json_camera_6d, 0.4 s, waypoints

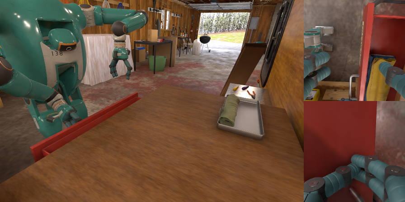R -310 133 720, 71 68 -20, -49 67 56, 0, tips 0 0 142, 12 4 146, -12 4 145. L -168 -141 893, -3 91 40, 87 22 -44, 70, tips 0 44 145, 12 -43 146, -12 -42 147. Base. Camera 1138, 3 -91 -41
{"right": {"position": [-0.310, 0.133, 0.720], "rotation": [-0.511, 0.296, -0.807, -0.489, 0.672, 0.556], "gripper": 0.000, "thumb": [0.000, 0.000, 0.142], "index": [0.012, 0.004, 0.146], "middle": [-0.012, 0.004, 0.145]}, "left": {"position": [-0.168, -0.141, 0.893], "rotation": [0.490, -0.337, 0.804, 0.871, 0.224, -0.437], "gripper": 0.070, "thumb": [0.000, 0.044, 0.145], "index": [0.012, -0.043, 0.146], "middle": [-0.012, -0.042, 0.147]}, "base": [0.000, 0.000, 0.000]}

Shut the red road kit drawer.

{"right": {"position": [-0.268, 0.145, 0.698], "rotation": [-0.517, 0.292, -0.805, -0.412, 0.739, 0.533], "gripper": 0.000, "thumb": [0.000, 0.001, 0.143], "index": [0.012, 0.000, 0.144], "middle": [-0.012, 0.001, 0.145]}, "left": {"position": [-0.167, -0.139, 0.894], "rotation": [0.497, -0.343, 0.797, 0.867, 0.230, -0.442], "gripper": 0.070, "thumb": [0.000, 0.044, 0.145], "index": [0.012, -0.043, 0.146], "middle": [-0.012, -0.043, 0.146]}, "base": [0.000, 0.000, 0.000]}
